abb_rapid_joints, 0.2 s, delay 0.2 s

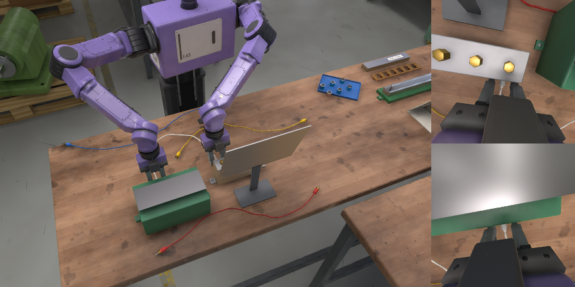R joints 132 63 28 109 -69 -65 61, 499 -361 62, 18 -2 -98, -11 -99 0, 34. L joints 107 -16 53 63 -45 -69 83, 522 -131 63, 18 -2 -98, -12 -99 0, 34. Torso joints 782. Base. Camera 1216 -493 1069, -58 30 -76, 47 88 -1
T_ROB_R: MoveAbsJ [131.9,62.8,28.1,108.6,-69.2,-64.7,61.4], vmax, fine, tool0;
T_ROB_R: g_MoveTo 34.2;
T_ROB_L: MoveAbsJ [107.1,-16.3,53.3,63.5,-44.8,-69.1,82.8], vmax, fine, tool0;
T_ROB_L: g_MoveTo 34.2;
Set_torso [782.0];
Set_base [0.0,0.0,0.0];

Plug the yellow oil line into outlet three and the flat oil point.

T_ROB_R: MoveAbsJ [134.6,64.2,27.7,110.3,-68.5,-67.2,61.9], vmax, fine, tool0;
T_ROB_L: MoveAbsJ [112.1,-13.6,54.5,69.8,-43.6,-69.1,84.7], vmax, fine, tool0;
Set_base [0.1,0.0,0.0];
